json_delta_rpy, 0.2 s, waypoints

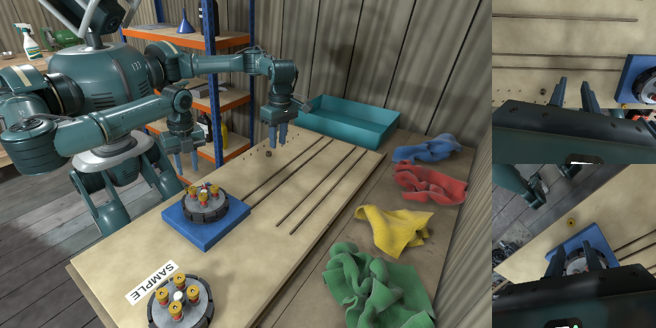R 370 14 122, 0 0 -100, 37 93 0, 34. L 523 247 163, 1 -1 -100, -20 -98 1, 28. Base. Camera 917 -359 567, -54 63 -56, 76 65 -1

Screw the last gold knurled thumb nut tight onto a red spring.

{"right": {"position": {"x": -21.6, "y": 9.3, "z": -37.0}, "rotation": {"roll": 0.2, "pitch": 0.5, "yaw": 19.0}}, "base": {"forward": 0.1, "left": 0.1, "turn_left": 0.0}}
